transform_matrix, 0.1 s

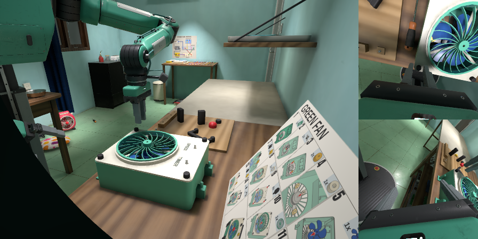R 268 -3 863, -13 81 -57, 60 52 61, 110. L 406 254 897, 1 0 -100, 32 -95 0, 25. Base. Camera 894 -204 1153, -53 76 -37, 82 57 -1
right matrix: -0.791 0.596 -0.134 0.268 0.257 0.524 0.812 -0.003 0.555 0.608 -0.568 0.863; gripper: 0.110
left matrix: 0.948 0.318 0.013 0.406 0.318 -0.948 0.002 0.254 0.013 0.002 -1.000 0.897; gripper: 0.025
base: 0.000 0.000 0.000

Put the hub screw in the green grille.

right matrix: -0.791 0.597 -0.134 0.268 0.257 0.524 0.812 -0.003 0.555 0.608 -0.568 0.863
left matrix: 0.952 0.307 0.012 0.389 0.307 -0.952 0.000 0.294 0.012 0.003 -1.000 0.881
